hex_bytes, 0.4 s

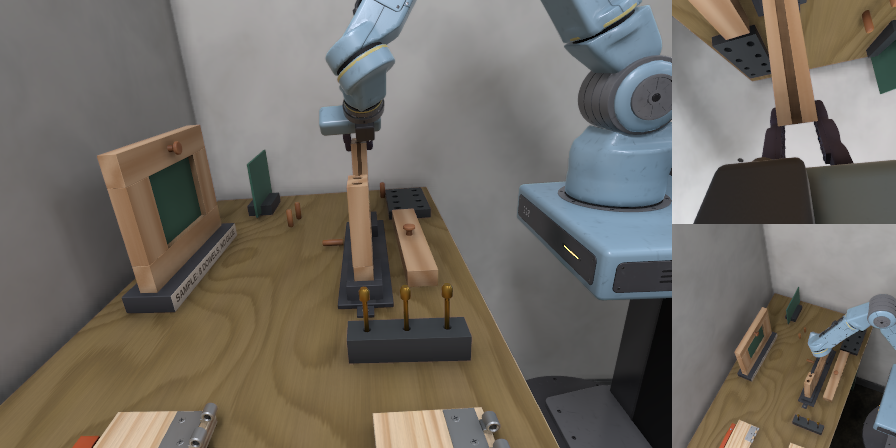R 45 140 749, 5 75 66, -100 0 7, 27. Base. Camera 328, -3 37 93, 100 9 0

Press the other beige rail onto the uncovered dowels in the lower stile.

879805893800800800FF2800800800
